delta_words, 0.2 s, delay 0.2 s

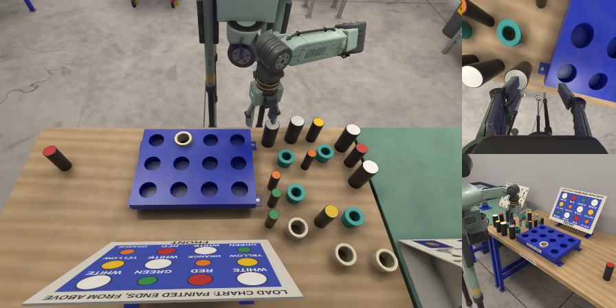R 115 626 544, -1 100 0, -96 -1 -28, 71. Base. Camera 770, 3 84 54, 100 -3 0

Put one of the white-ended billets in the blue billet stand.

R right 46 up 2 away 6 tipaway 0 B500500500
